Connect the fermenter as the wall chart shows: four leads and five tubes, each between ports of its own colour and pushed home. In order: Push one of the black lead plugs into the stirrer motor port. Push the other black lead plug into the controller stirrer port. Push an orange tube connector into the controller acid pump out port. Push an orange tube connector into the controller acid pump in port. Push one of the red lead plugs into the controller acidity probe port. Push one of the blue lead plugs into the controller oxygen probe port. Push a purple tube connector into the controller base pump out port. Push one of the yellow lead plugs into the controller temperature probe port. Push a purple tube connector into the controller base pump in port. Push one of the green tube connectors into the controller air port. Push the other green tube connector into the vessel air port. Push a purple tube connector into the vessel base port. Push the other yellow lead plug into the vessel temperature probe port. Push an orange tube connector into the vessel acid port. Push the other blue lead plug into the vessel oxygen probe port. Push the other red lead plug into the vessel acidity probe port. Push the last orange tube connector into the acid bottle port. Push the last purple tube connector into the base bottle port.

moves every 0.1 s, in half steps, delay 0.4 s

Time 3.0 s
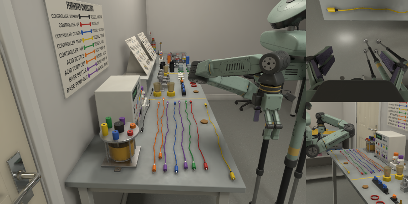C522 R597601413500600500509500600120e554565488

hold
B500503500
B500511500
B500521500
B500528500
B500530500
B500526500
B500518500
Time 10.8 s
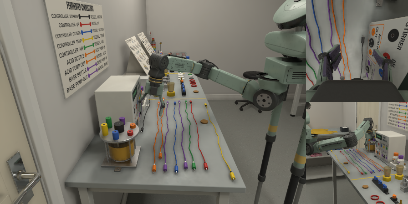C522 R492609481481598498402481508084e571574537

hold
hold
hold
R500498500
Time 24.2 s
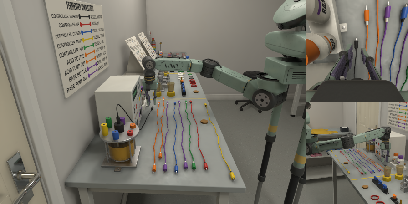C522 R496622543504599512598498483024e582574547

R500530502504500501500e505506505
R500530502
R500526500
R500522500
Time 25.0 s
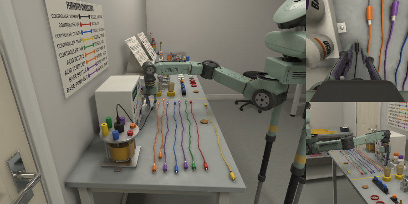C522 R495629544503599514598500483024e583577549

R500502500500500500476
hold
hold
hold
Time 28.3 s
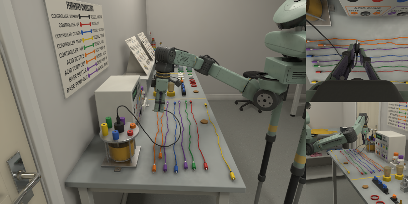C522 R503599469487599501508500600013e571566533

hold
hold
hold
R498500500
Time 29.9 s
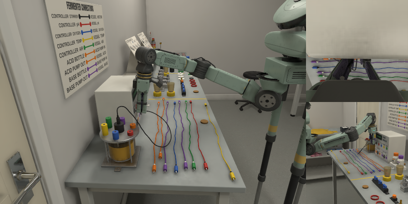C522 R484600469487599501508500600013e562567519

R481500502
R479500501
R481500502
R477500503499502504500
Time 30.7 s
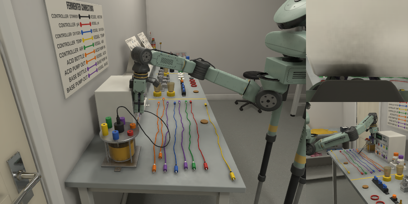C522 R482600469490599501507500600013e560568515

hold
hold
hold
R500500500500500500500
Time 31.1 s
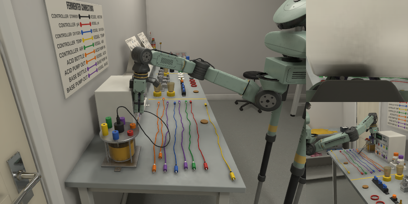C522 R482600469489599501507500600013e560568516

hold
hold
hold
R500500500500500500511
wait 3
R502494500
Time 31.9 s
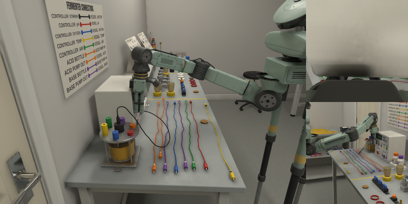C522 R482600469489599501507500600013e560568516

R514470501499502504500
R533452510499504504500
R558460543500514502500
R575488574500524498500e555492585
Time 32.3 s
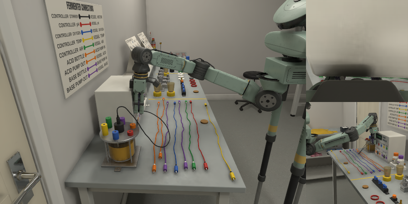C522 R482600469489599501507500600024e560568516

R582510594499534496500e569500599
R585516599499540496500e575504596
R583518598499546496500e578508587
R583520600499552496500e583510582
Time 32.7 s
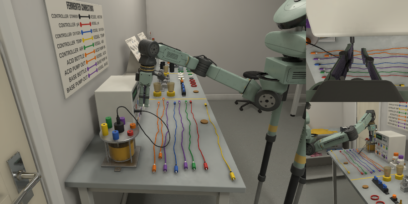C522 R490593475487599501514500599024e564565522

R581520600499556496500e585508572
R577520605499558496500e591504565
R566520611499560498500e586504554
R552520617500560498500e580506544
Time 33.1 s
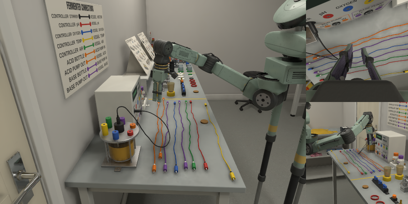C522 R507596494489599504542501591024e579565541

R534522623502562499500e568508535
R518522628502562499500e554508525
R499520625502558499500e532504514
R486520628504556501500e517502506
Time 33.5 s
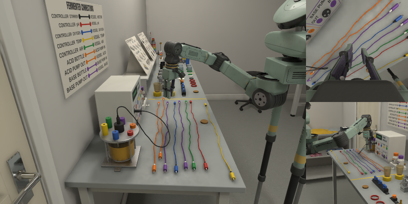C522 R522600516492599507575501567024e598567555

R476520626504550501500e502502500
R473520627503548503500
R470520624503542503500
R469528618505534503500
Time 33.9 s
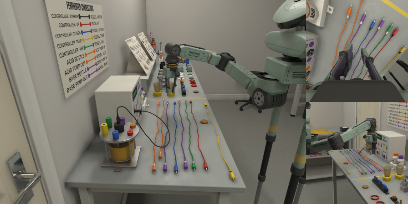C522 R524604542497599510595500530024e609569561

R476546591506520501500
R483560564504512501500e491526502
R488564532e499526506
R493552511e502522507
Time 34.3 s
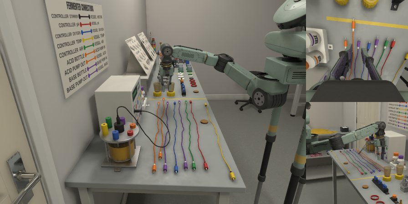C522 R519608568500599512600501498024e607570561

R496530499501498502500
hold
hold
hold
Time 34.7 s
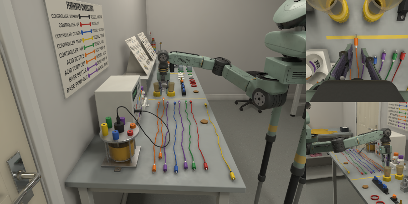C522 R516620579501599514599501490024e604575561

hold
R500512502500498498500
R499522506501494496500
R499530504
R498530501
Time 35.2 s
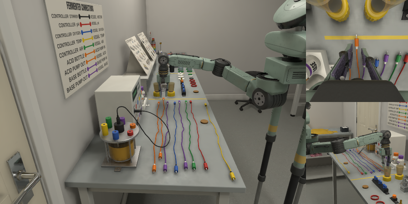C522 R516622579500599514599502490024e605577562

R500528500
R500522500
R500516500
R500508500500500500476
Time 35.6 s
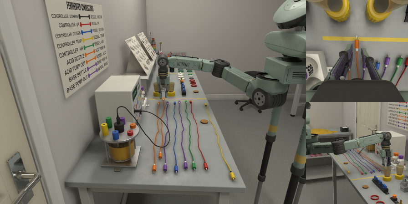C522 R516626580501599515600500493024e604579562

R500504500
hold
hold
hold
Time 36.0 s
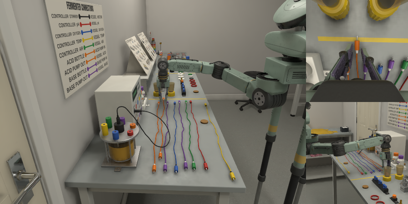C522 R516630580501599515600500493024e604582562

hold
R500498500500498500500
R500474500498488500500
R501446496494474499500e501472494
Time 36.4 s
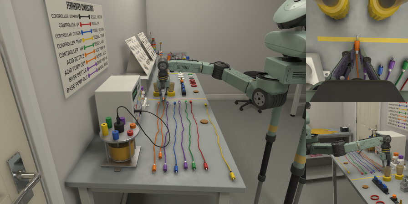C522 R516631580501599515600500493013e604582562

R500428473488454497500e500466492
R501428447486436499500e501470494
R497442425484426500500
R500458416483422502500
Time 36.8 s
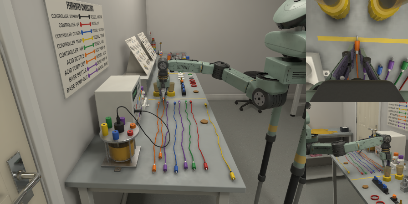C522 R516629580501599514600500496013e604582562

R498472413483422504500e501506502
R498476413482422508500e508488500
R495478410481422512500e506490499
R494482406482424514500
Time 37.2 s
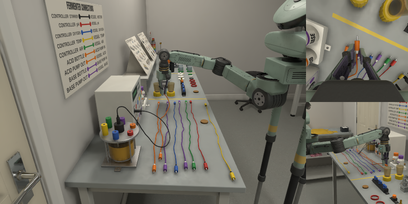C522 R516614568496600503590502543013e605576561

R489488399479428520500
R487494390476434521500e485546504
R485500383473456520500e485544503
R482504378470478515500e482546500
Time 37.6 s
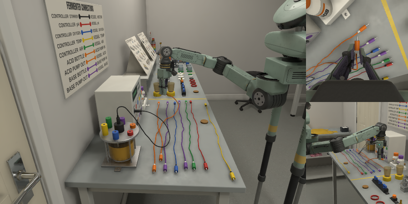C522 R515610552493599490559512580013e606575561

R482508380467492510500e480548497
R480510380467498509500e475556494
R479512382469500509500e473568493
R480514380469500509500e472568489
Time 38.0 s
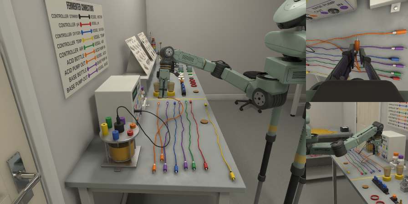C522 R513608530487595471516531594013e603582562

R479512382471500508500e471554485
R479516382474500506500e466550479
R472516384478500505500e462536477
R466524393484500506500
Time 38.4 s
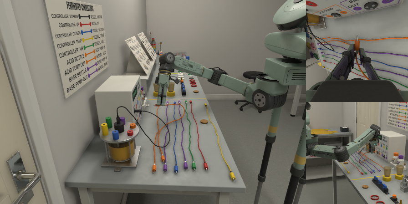C522 R509610505482585451510551585013e598594561

R454536425491500504500
R446542458
R449540488498502500500
R459532498
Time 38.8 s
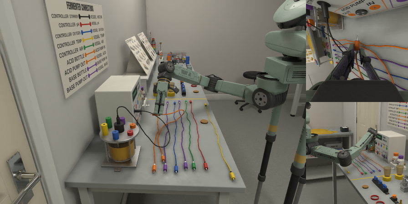C522 R504612481479574436506566575013e591603557

R477520503
R491508502
hold
hold
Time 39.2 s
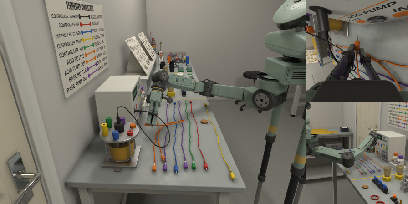C522 R494620470479571433505569572013e583608551

hold
hold
R496498501500498500500
R491498504
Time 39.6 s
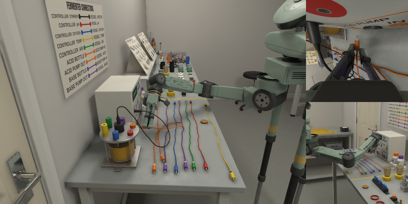C522 R491622471478571433506569572013e581609549

R489498503500498498500
R487500501
R488500499
R487500501e497492497
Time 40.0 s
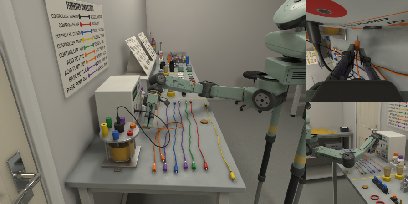C522 R491622471478571433505569572013e581609549

R489500502
R487500501
R487500501
R487500501
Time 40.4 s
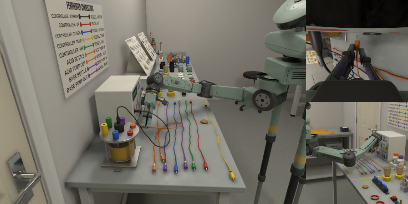C522 R489622471480571433505569572013e579608548

R485500503
R483500502
R485500503
R481500502
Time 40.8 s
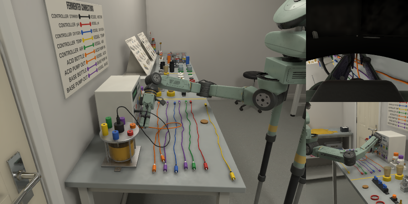C522 R487622471480571433505569572013e578607547

R479500501
R479500501
R502502500500498500500
hold
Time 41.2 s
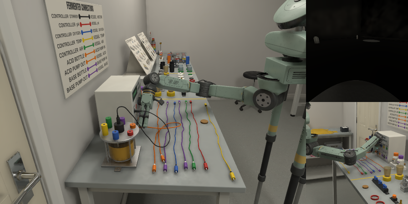C522 R485622472481572433505569572013e576606545

hold
hold
hold
hold
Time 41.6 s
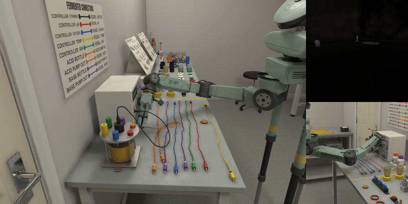C522 R484622472479571433506569572013e576607545

R496500501500500500500
R492500500
hold
R491500502500498500511
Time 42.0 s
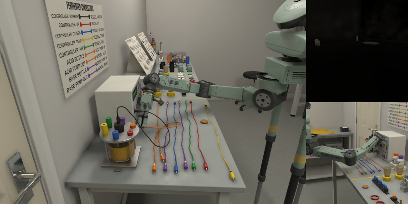C522 R484622472479571433505569572013e576607545

hold
hold
hold
R499496506
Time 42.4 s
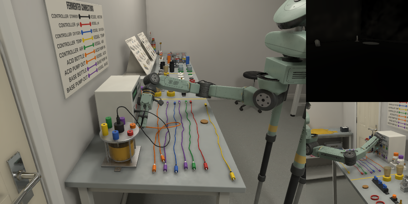C522 R484622472478571433505569572013e576607545

R511476523
R528452546
R541428568e530466530
R551422578501500494500e541456537
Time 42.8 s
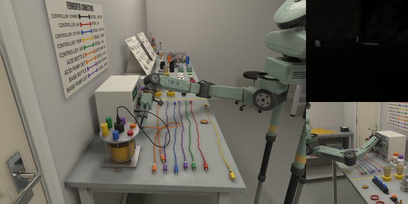C522 R483622472477571433505569572024e577607545

R567438588506512483500e555452544
R587462593513526472500e572454550
R597478593522540460500e581440548
R601484594528552453500e583424541
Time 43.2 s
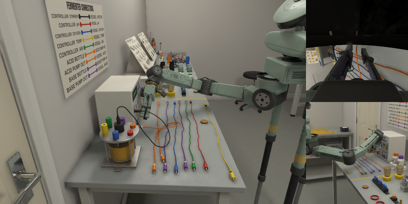C522 R489612482478571433505569572024e580604549

R591490598532562452500e574410526
R579494608534570453500e569410514
R556498618537576456500e551410502
R529506626540578462500e529414489
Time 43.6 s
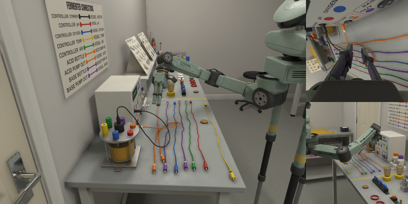C522 R507604501481582446535557574024e594594559

R492516628540576471500e497428477
R465520629541578477500e469442468
R444524620539570485500e445462464
R437532616537560490500e435480464
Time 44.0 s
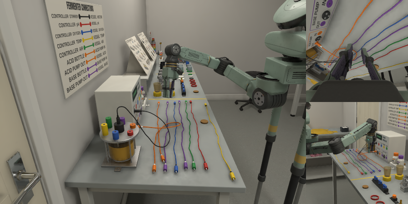C522 R521603523489596475581523554024e608576563

R444548594526540496500e446506475
R459562568516522500500
R478566538510510502500
R490560514
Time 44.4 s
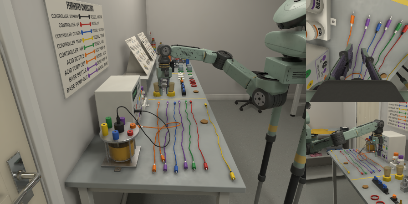C522 R513607548499600504600501510024e604565557

R498536501
hold
R500502500
hold
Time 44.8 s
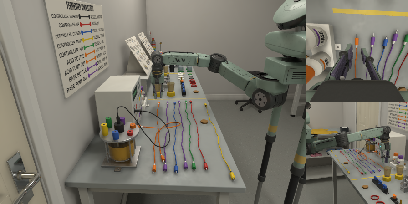C522 R506619560502599514600499494024e595568554

R500502500
R500512502
R501522504
R501530504
R500530502e501510504
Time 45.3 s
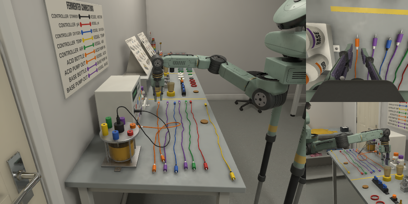C522 R506622560501599515600500495024e596570555

R500528500e500504502
R500520498e500504502
R500514500
R500508500500500500476
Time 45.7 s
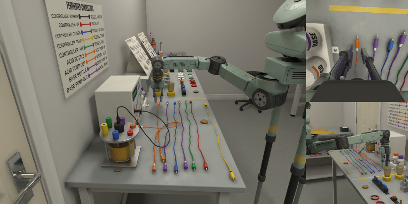C522 R506626561501599515600500495024e596572556

R500504500
hold
hold
hold
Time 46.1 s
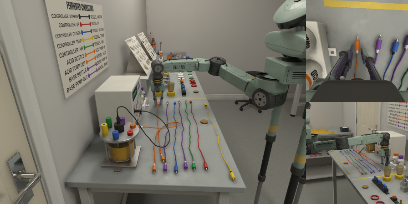C522 R506630561501599515600500495024e596574557

hold
R502498500500496498500
R500478500500480498500
R498454500499462496500
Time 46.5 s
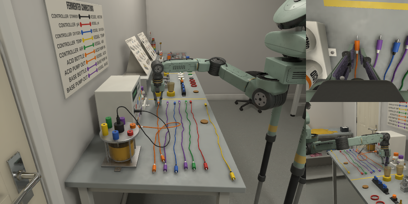C522 R506631561501599515600500494013e596574557

R499440494498444493500
R500442482498428493500e501476494
R501452469498420493500e505478495
R502460459498416493500e505484497
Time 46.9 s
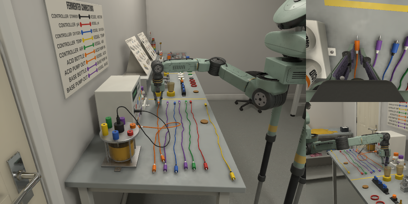C522 R506629561501599515600499500013e596573557

R503470453498416493500e502492499
R502474447499414494500e502492499
R503476445499416494500e500496498
R502474439499418496500e499496498
